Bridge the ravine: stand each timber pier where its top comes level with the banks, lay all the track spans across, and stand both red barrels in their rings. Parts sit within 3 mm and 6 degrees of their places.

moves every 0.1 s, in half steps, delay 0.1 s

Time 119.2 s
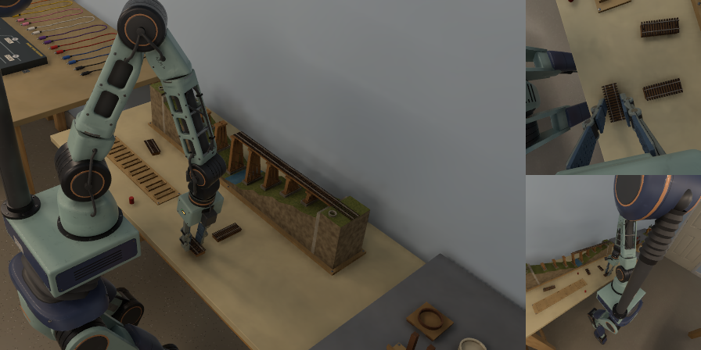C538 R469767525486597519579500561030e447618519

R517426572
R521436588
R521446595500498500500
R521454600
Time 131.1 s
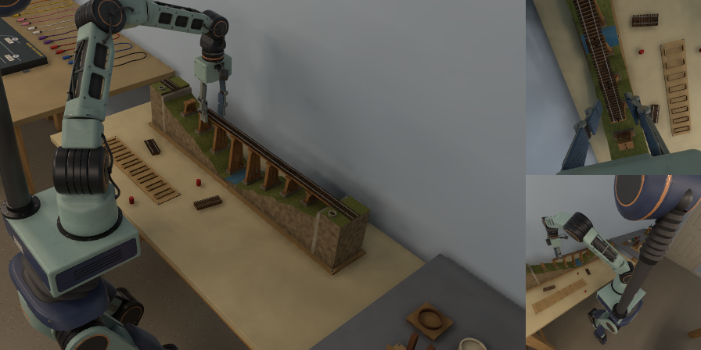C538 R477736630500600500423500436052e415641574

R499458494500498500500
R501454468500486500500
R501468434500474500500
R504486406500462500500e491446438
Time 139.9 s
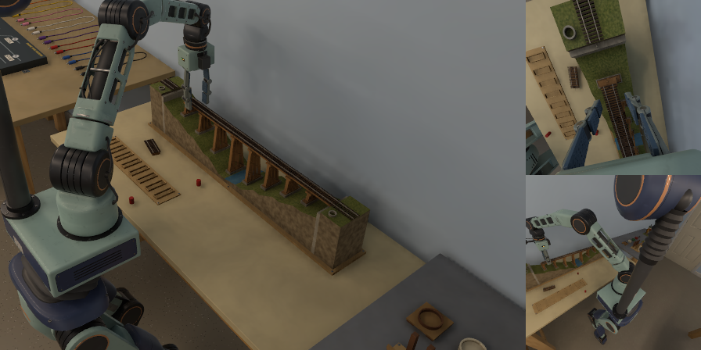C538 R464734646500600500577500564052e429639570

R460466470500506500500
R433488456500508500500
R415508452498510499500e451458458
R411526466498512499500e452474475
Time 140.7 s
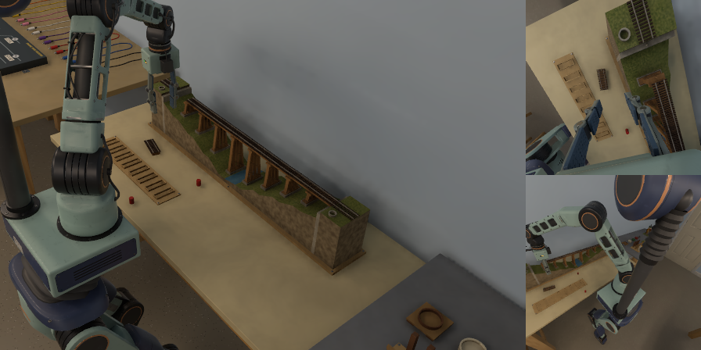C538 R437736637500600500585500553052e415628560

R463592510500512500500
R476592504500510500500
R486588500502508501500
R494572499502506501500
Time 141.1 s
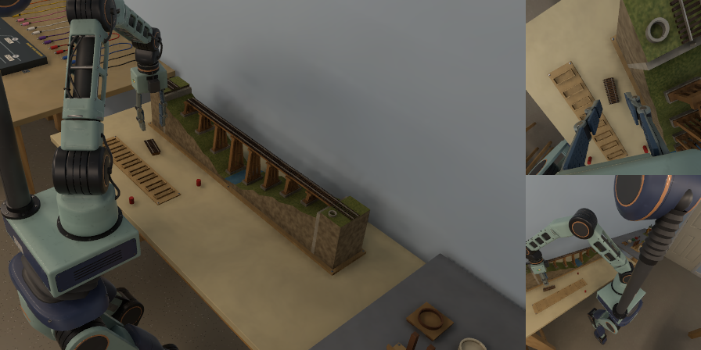C538 R429755639500600499589500546052e412636569

R498550499
R500524500
R500508500
hold
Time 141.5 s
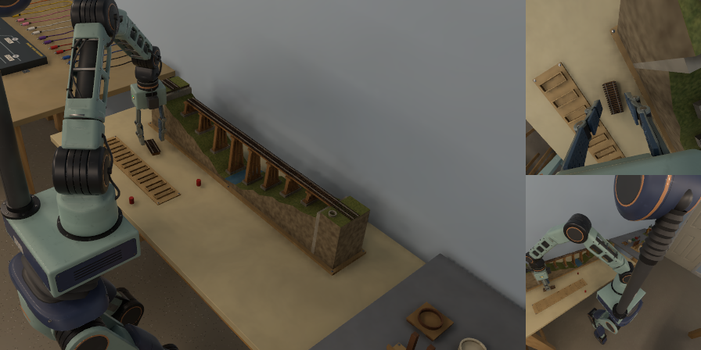C538 R428767639500600500590500543052e412641574

hold
R500516500
R500532500
R499530502
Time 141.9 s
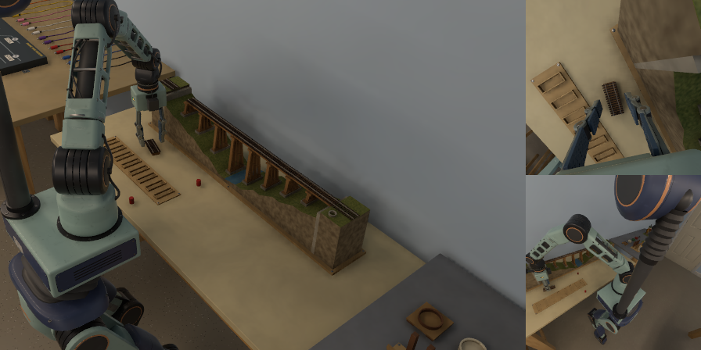C538 R428769639500600500590500544052e412641574

R499518502
R500506500
hold
hold
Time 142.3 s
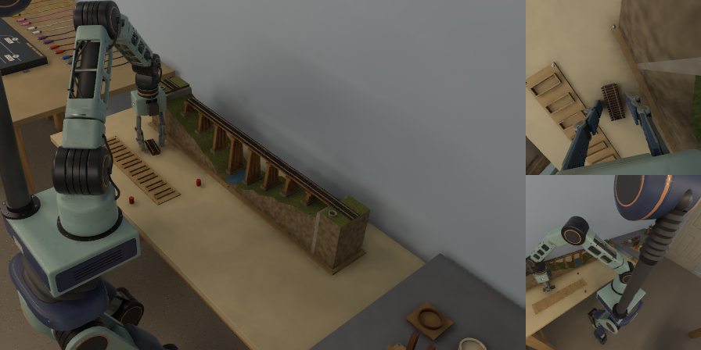C538 R428772639500600500590500544052e412643576

R500500500500500500460
R500500500500500500460
R500500500500500500460
R500500500500500500460
R500500500500500500466
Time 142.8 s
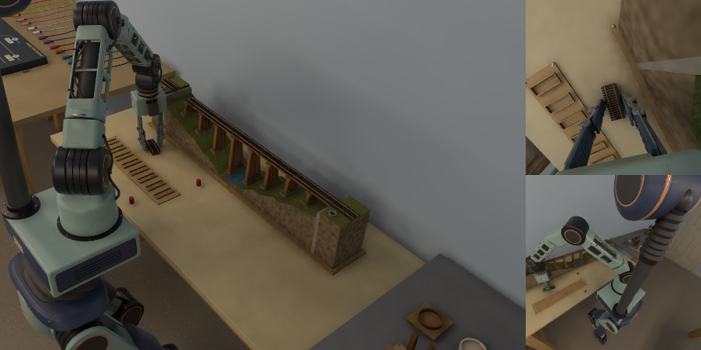C538 R428772639500600500590500544033e412643576

hold
hold
hold
hold
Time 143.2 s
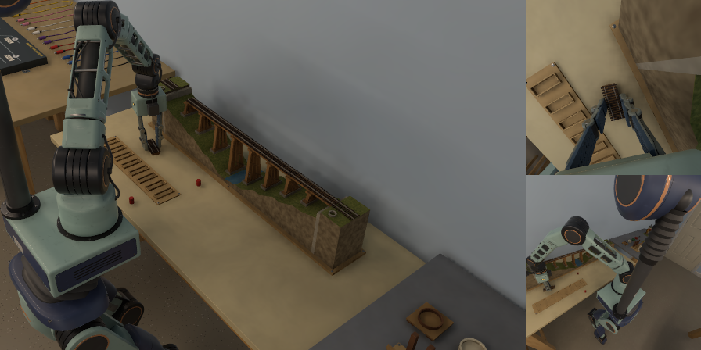C538 R428772639500600500590500544030e412643576

hold
R500474500
R500446500e490474478
R503416502500496500500
R504402505500490500500
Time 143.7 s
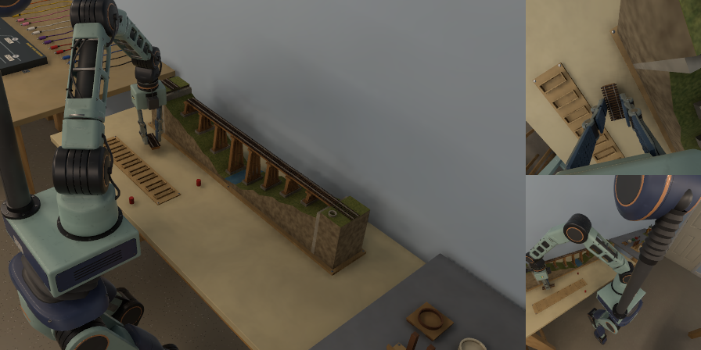C538 R428765639500600500590500544030e412640574

R511392509498488499500
R516394512498486499500
R526400523498486499500
R536406534500486500500
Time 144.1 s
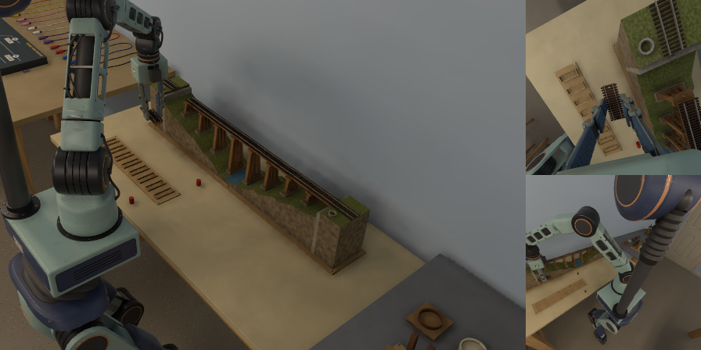C538 R430742641500600500585500552030e413633566

R551428546499486502500
R564450561499486502500
R570476569500488500500
R564496568501490498500
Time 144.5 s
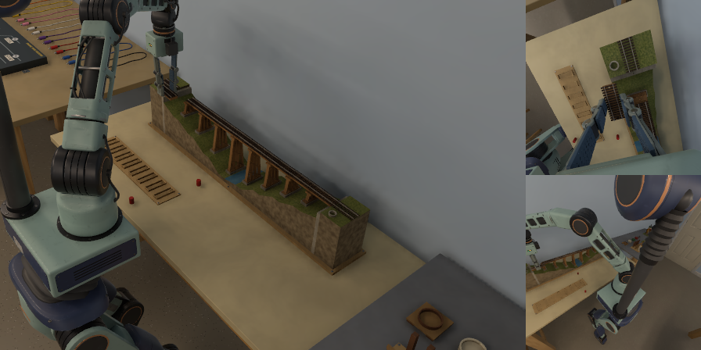C538 R442727652500600499579501561030e419636569

R547514550
R528526531502496501500
R511520512
hold
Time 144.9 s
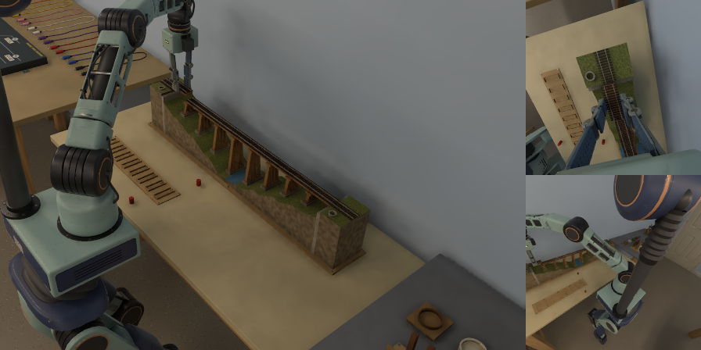C538 R451730662499600500577501564030e426648578

hold
R500500500
R500502500e491504504
R500508500e491504504
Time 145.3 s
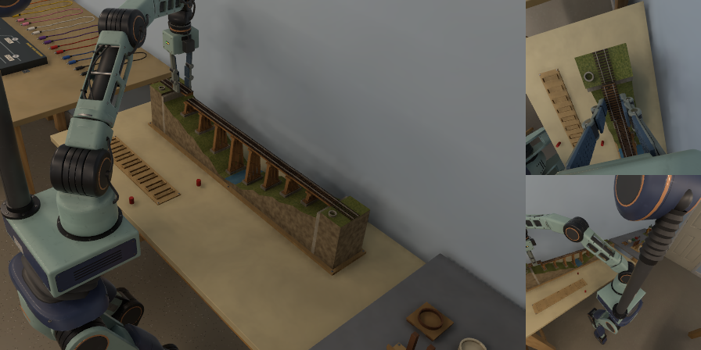C538 R451730662499600500577500564030e426648579

R499514502498502499500e493506503
R502518501e498506503
R500520500e502502501
R500518500e503502499
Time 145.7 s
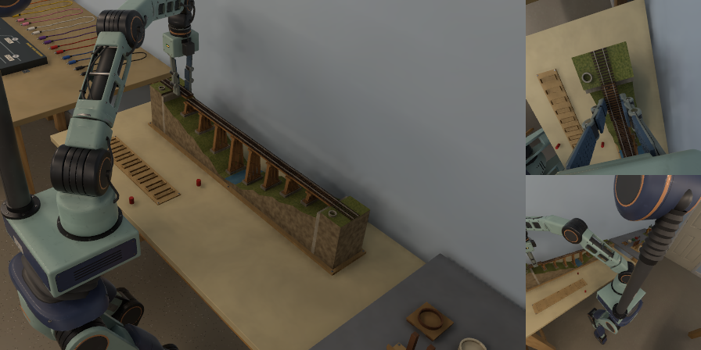C538 R451733662500600499577501564030e425650580

R500514500
hold
hold
R500502500500500500522
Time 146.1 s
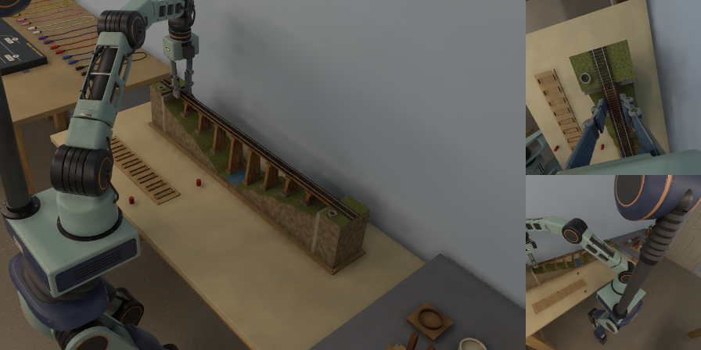C538 R451735662500600500577501564030e425650580

hold
hold
hold
hold
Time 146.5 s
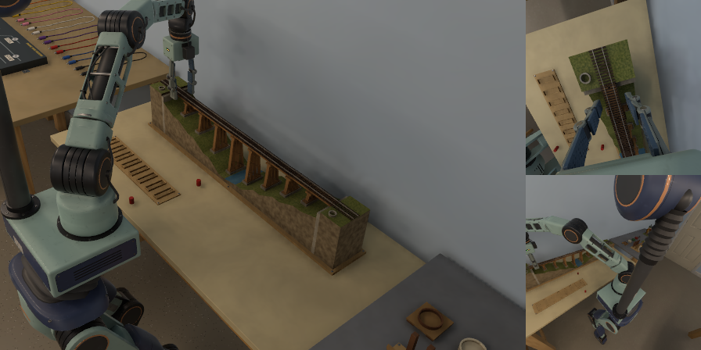C538 R451736662500600500577501564052e425650580

hold
R500480500
R500460496
R507454469501500498497
R517462438500500500493
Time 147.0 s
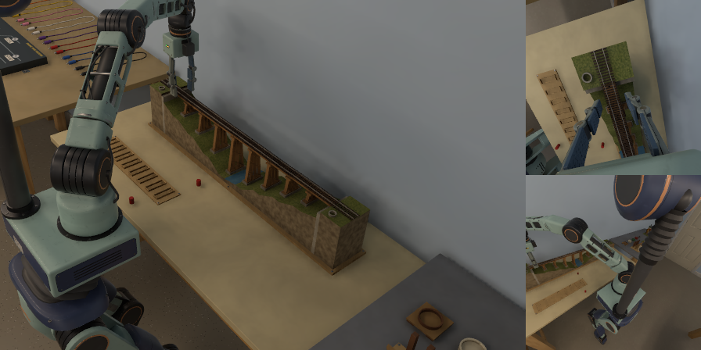C538 R451732661500600500577500564052e425649579

R525480410
R529496396500500500496
R527506392
R525510398498500499496
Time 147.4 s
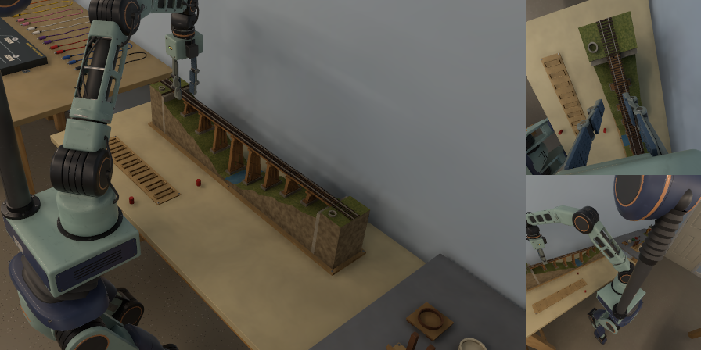C538 R456727644500600501577500564041e425633565

R526514401497500501500
R525516403e496466446
R525522403
R523530406
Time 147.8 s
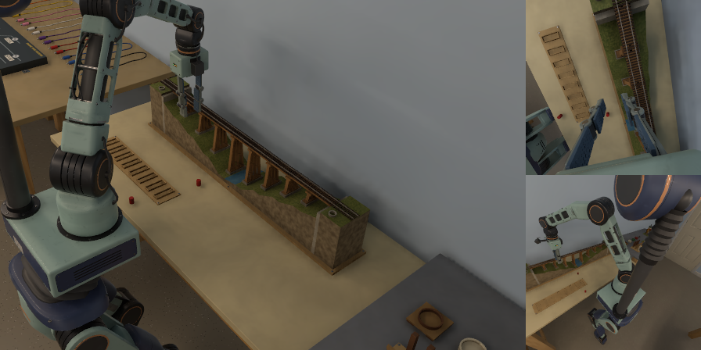C538 R461730622500600501577500563037e424623551

R523544413
R522558419
R518572433
R515584446
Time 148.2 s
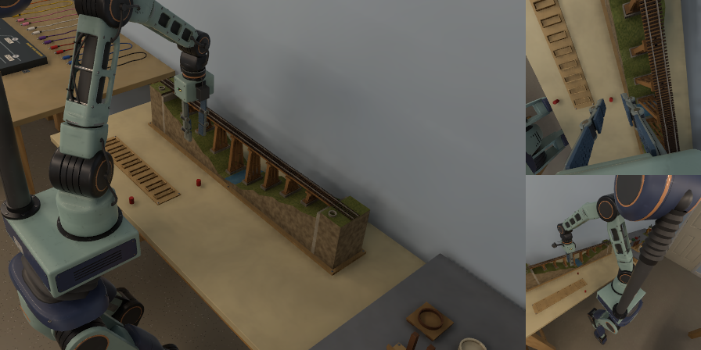C538 R466739603500600501577500564037e426619543

R512592462
R508590476
R503574488
R500552496
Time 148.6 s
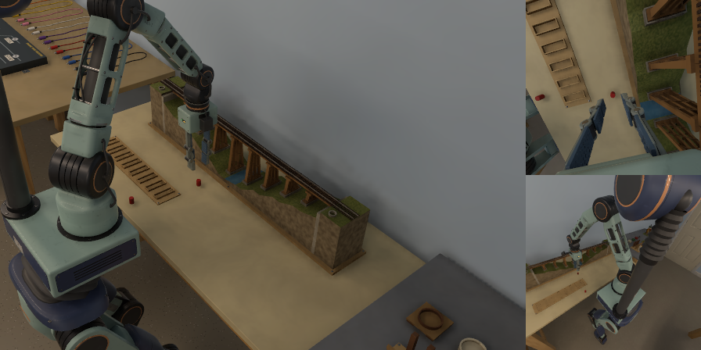C538 R468758594500600500577500564037e431623549

R500526500
hold
R500500500
hold
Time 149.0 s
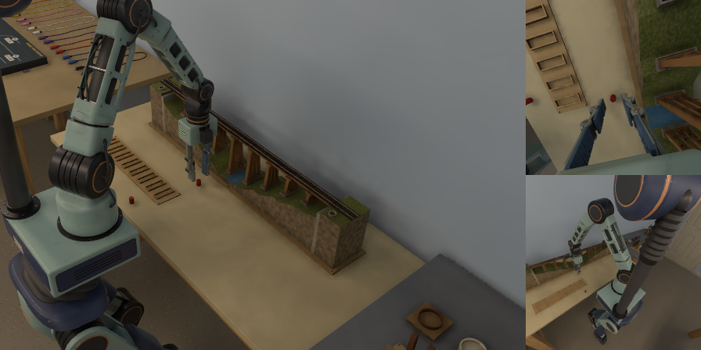C538 R468765593500600500577500563037e434626552

R500502500
R498516499e499508513
R497532501
R497530501
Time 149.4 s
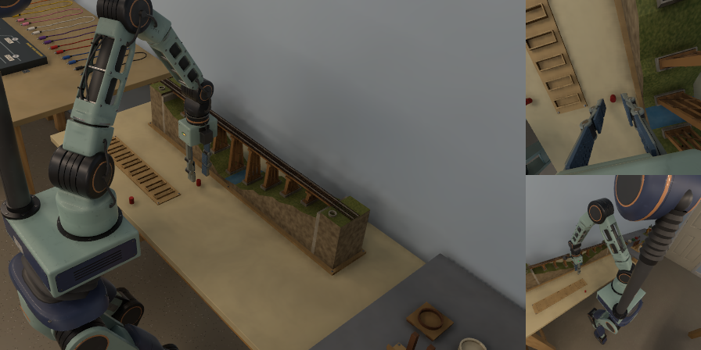C538 R468766593500600500577500563037e434627554

R500518500
hold
R500502500
hold
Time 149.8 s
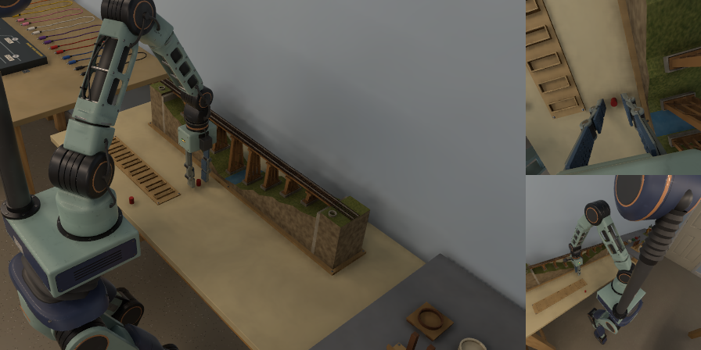C538 R468771593500600500577500563037e435629556

R502500501500500500463
hold
R500500500
hold
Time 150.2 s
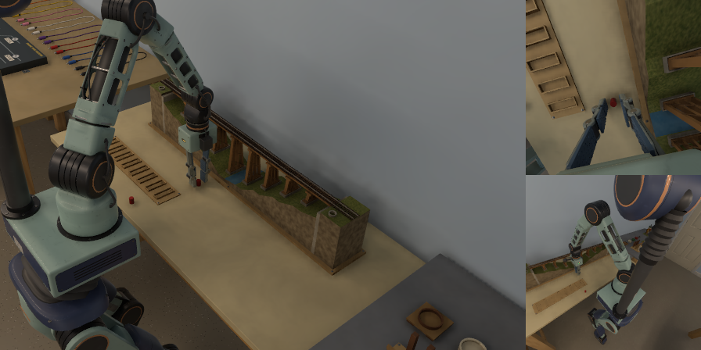C538 R468771593500600500577500563022e435629556

hold
hold
hold
hold
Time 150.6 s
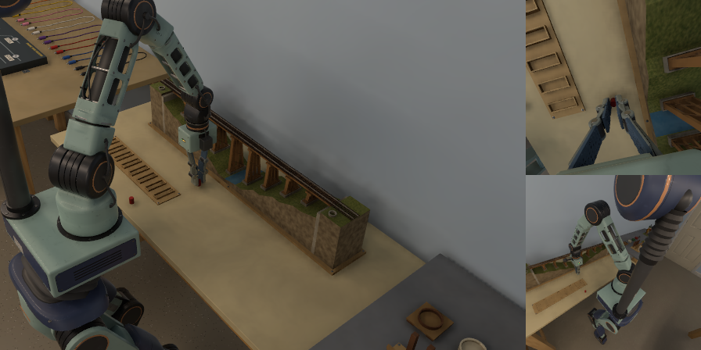C538 R468771593500600500577500563012e435629556

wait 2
R500478500
R498454503
R486438527
R475434555
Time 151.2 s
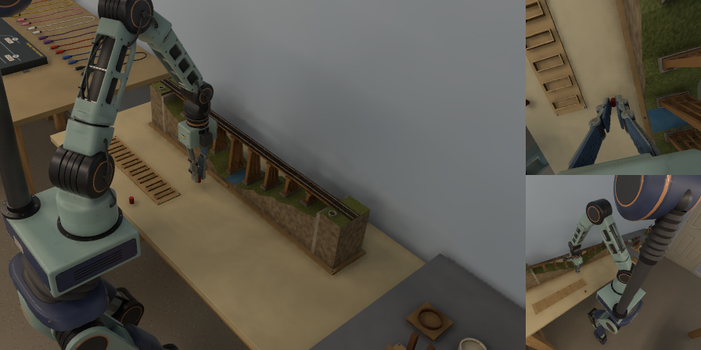C538 R468766594500600500577500563012e433626553

R464436577
R459444585
R460450588
R460454588
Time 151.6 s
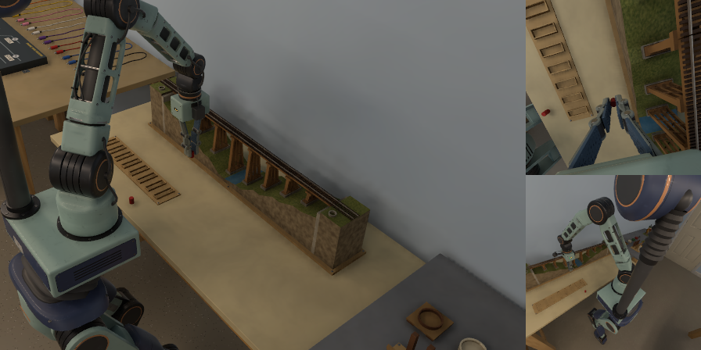C538 R461752608500600500577500563012e426625553

R461458586e476514527
R459458585
R459458585
R459458585
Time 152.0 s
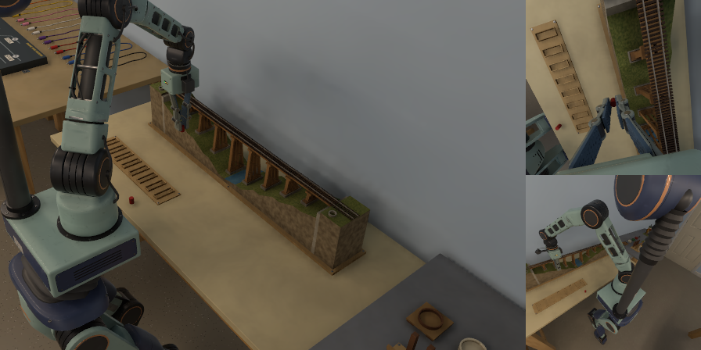C538 R453743627500600499577501563012e422628559

R460458588
R461460586
R459460585
R459462585
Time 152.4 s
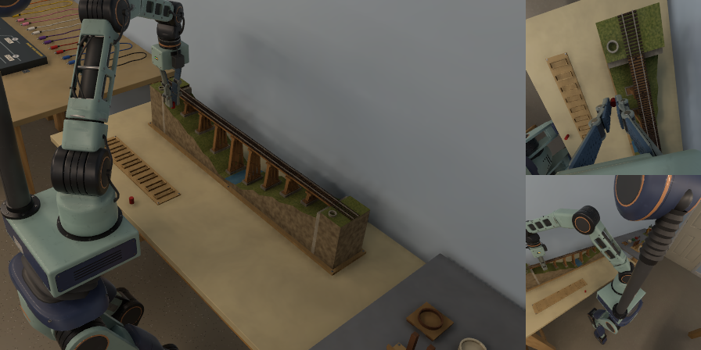C538 R444733646500600499577501563012e419635568

R459468585
R464480577
R474496557
R486510534
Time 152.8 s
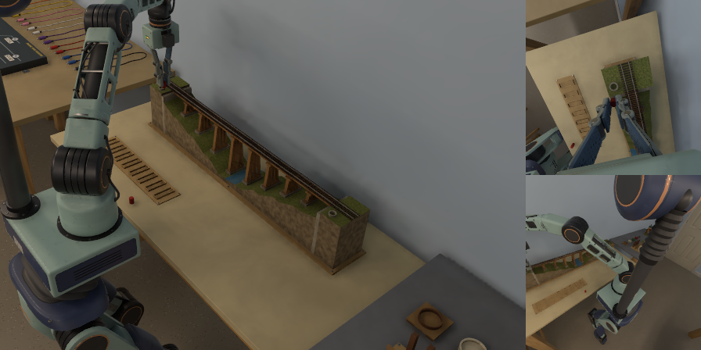C538 R435726665500600499577501564012e418650581

R493510515
hold
R500500500
hold
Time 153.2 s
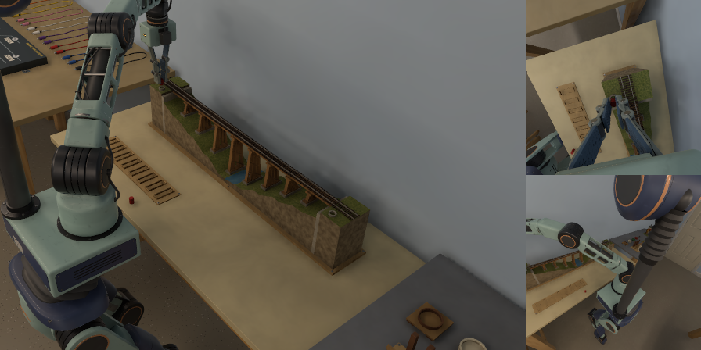C538 R433728668500600500577500563012e418652582

R502502501
R502508501
R503514499
R501520498
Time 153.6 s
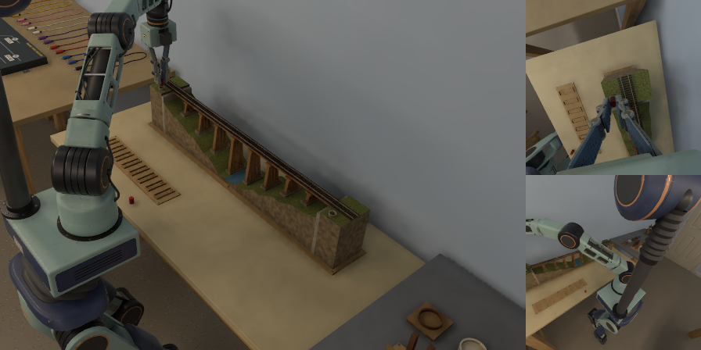C538 R434729668500600500577500563012e418653583

R500520500
R499514502
hold
hold
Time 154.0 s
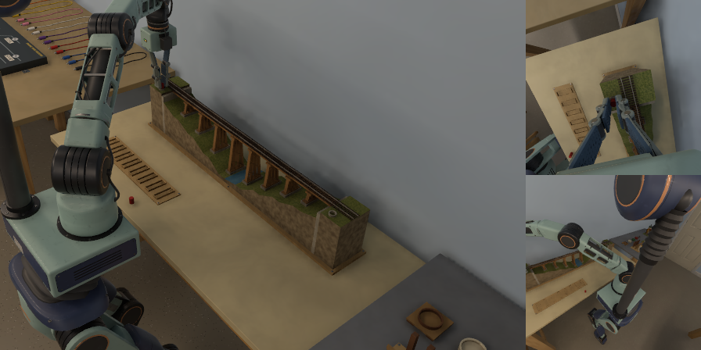C538 R434732668500600500577500563012e418653583

R500502500500500500523
hold
hold
hold
hold
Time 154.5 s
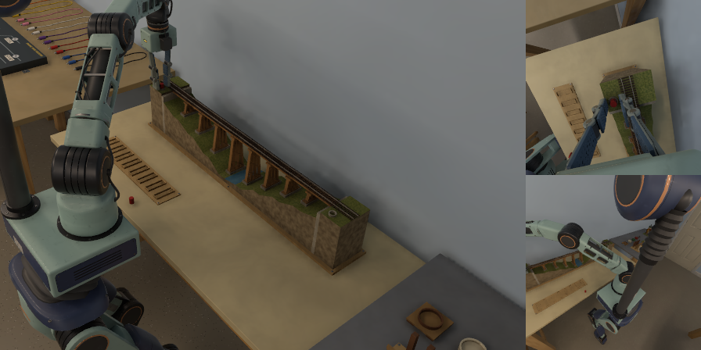C538 R434732668500600500577500564034e418653583

hold
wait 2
R500478500
R499460494
R498462466e486454470
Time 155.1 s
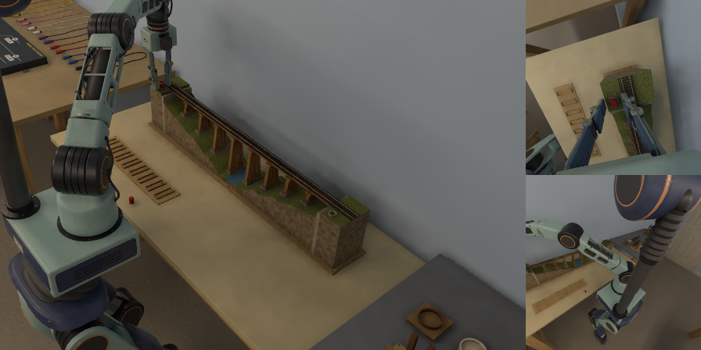C538 R434731668500600500577500564035e418653583

R492480434498500499500
R488498405
R486516390497500498500
R488528387
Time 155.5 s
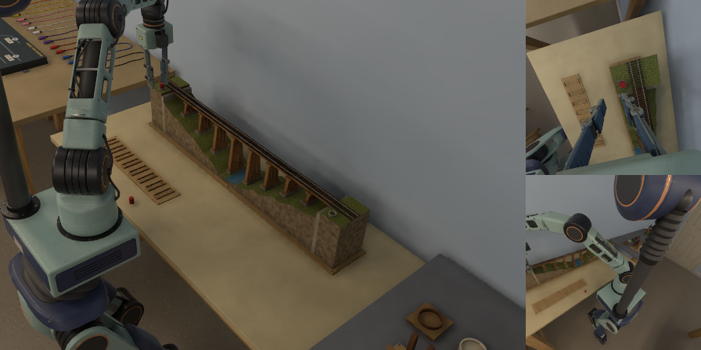C538 R432726656500600500577500563035e414638572

R488534394495500497500
R488536398495500497500
R488538398495500497500
R489538397495500497500
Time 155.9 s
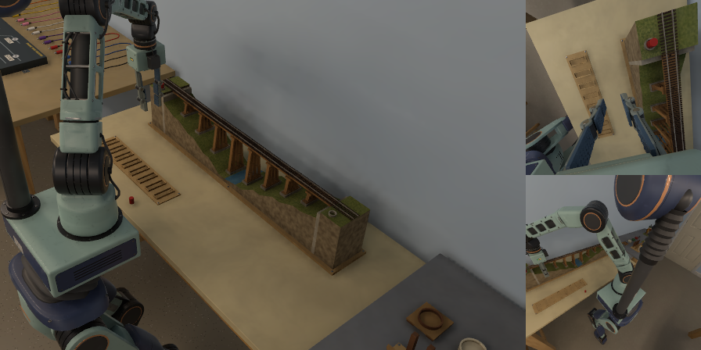C538 R429733632502600498577499564035e411625556

R489536399494500499500
R486538397494500499500
R487536400495500497500
R487536400495500497500
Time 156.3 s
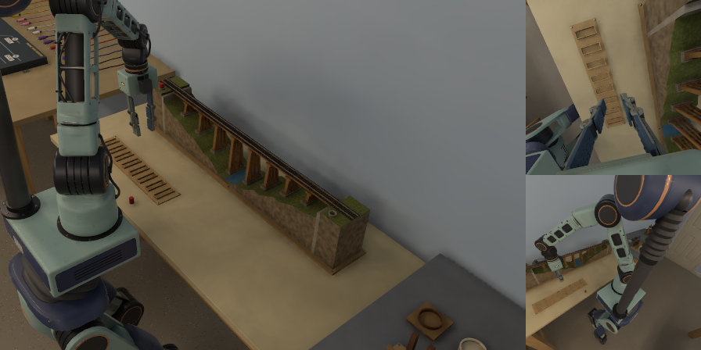C538 R427741610504600495577500564035e411619544

R488538401495500497500
R488542401494500499500
R487544403
R489552411497500498500
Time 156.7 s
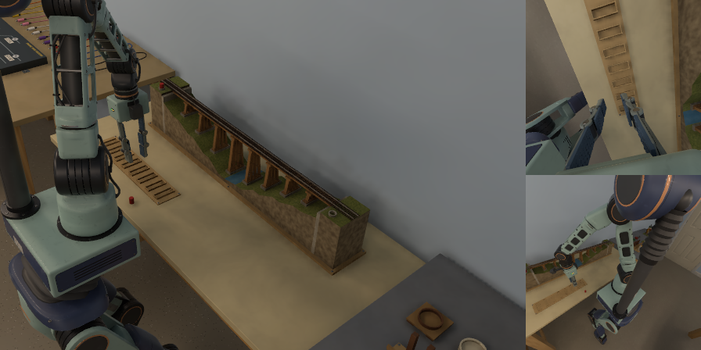C538 R424750588507600493577500564035e410615535

R490558421497500498500
R492554448
R497546475e487514537
R499528490
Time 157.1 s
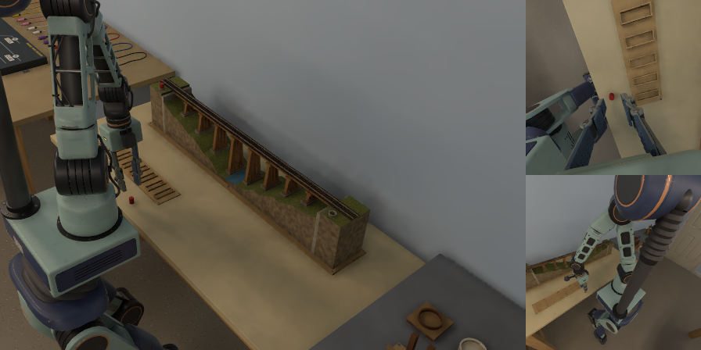C538 R422761572508599491577500564035e409615536

hold
hold
hold
hold
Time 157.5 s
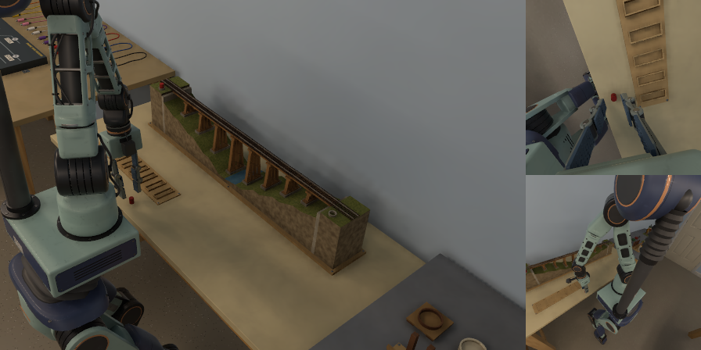C538 R422765570508599491577500564035e408617539

hold
R502518501
R502534501
R502532501
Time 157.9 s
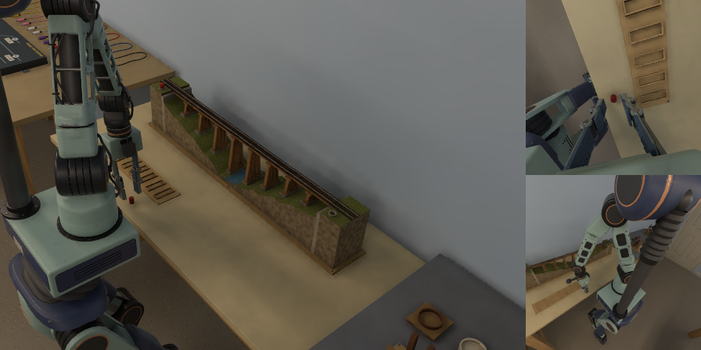C538 R422767570507599490577500564035e408617541

R501518498
hold
R500502500
hold
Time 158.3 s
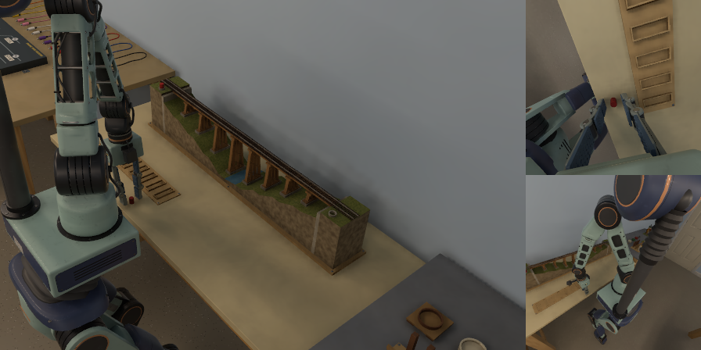C538 R422771570508599490577500564035e408620546

R500500500500500500464
hold
hold
hold
hold
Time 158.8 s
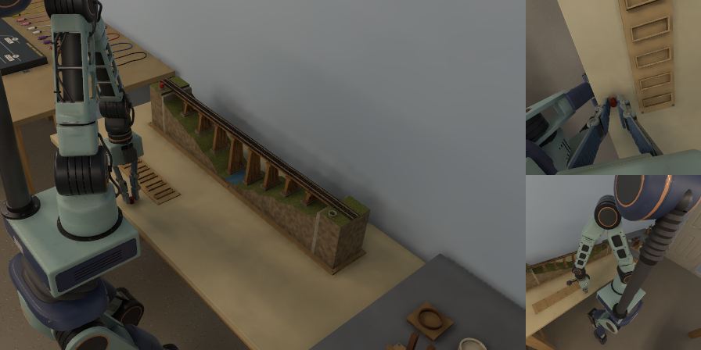C538 R422771570508599490577500564013e408620546

hold
hold
hold
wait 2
R500478500
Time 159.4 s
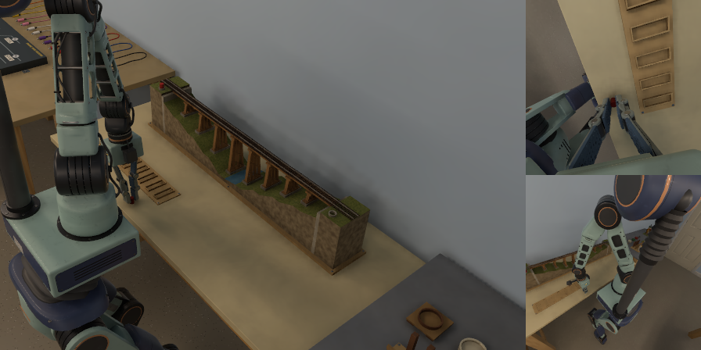C538 R422771570508599490577500564012e408620546

R508456498
R543448484
R582452471
R607458460
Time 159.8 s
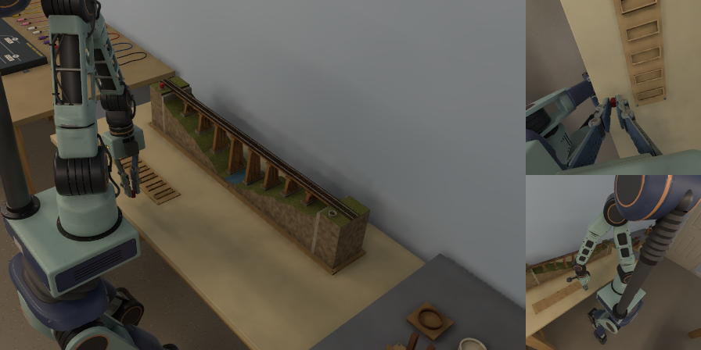C538 R426763569508599491577500564012e410616537

R616462457
R613466457
R607468460498500496500
R603470463
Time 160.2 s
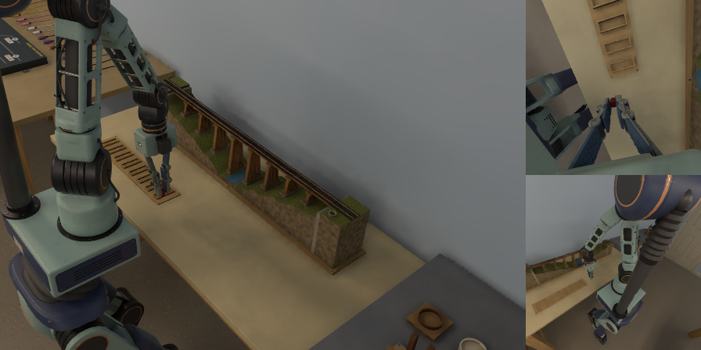C538 R448755561506599491577501564012e418612526

R605470464
R605470464
R603470463
R600470463
